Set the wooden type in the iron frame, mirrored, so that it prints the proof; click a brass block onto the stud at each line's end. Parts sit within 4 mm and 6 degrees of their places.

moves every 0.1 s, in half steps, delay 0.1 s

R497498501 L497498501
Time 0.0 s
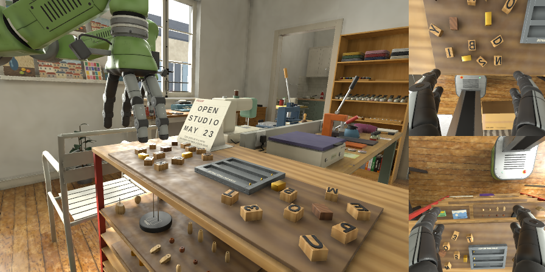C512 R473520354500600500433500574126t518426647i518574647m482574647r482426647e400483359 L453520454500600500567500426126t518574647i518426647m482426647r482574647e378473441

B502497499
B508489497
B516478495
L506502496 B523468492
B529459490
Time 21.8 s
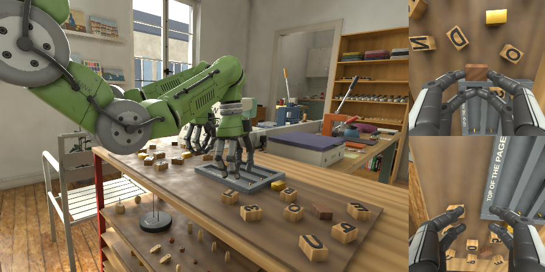C512 R528555394514599490561499579044t518470647i518530647m482529647r482471647e465519355 L506555443499600501573500568034t518524647i518473647m482493641r482507641e432513429

R491516434497494501500 L545510439e532488479
R492516459 L528512462
R495510482 L512508484
R495504496 L502502496
hold
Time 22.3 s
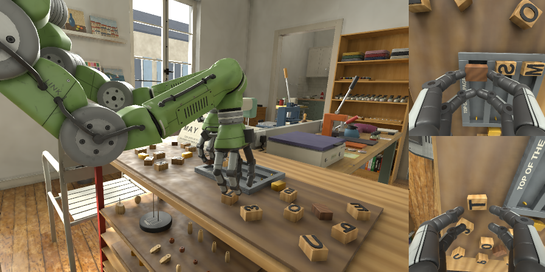C512 R527558381514599490558500582044t518470647i518530647m482529647r482471647e457522346 L515557431499600500573501568034t518524647i518473647m482493641r482507641e440511424

hold
hold
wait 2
L497498503
R497498503
hold
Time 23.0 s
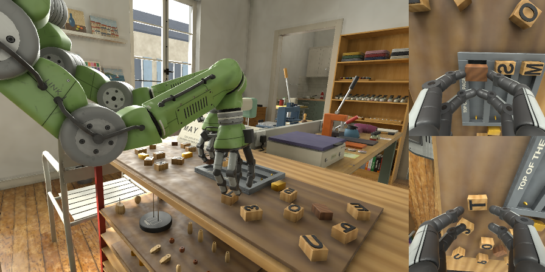C512 R526558381514598490558500581044t518470647i518530647m482529647r482471647e457522346 L515557431499600500573500568034t518524647i518473647m482493641r482507641e440511424

hold
R498500499
R500504500t500499500i500501500m500502500r500498500 L497502501
R500508500 L499504502500498500500
R499512502 L499508502
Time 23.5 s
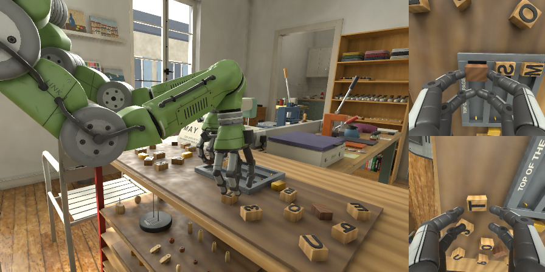C512 R526559382514599490558500581045t518470647i518530647m482530647r482470647e457522346 L515558432499600500573500568034t518524647i518473647m482493641r482507641e440511424

R499514502 L498514499
R497512501 L498516499
R498510499 L498514499
R498508499 L497512501
R498508499 L495512502
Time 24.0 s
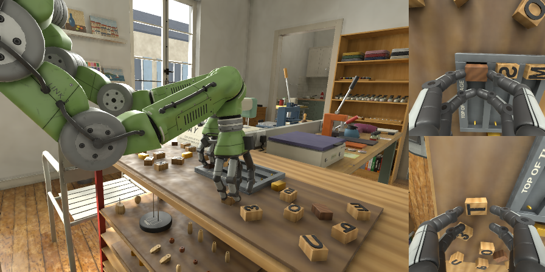C512 R527563382514598490558500581046t518469647i518531647m482531647r482469647e457523346 L515562432499600500572500569034t518524647i518473647m482493641r482507641e440512424

L495508502
R497500501 L494502504
L494498504
hold
hold
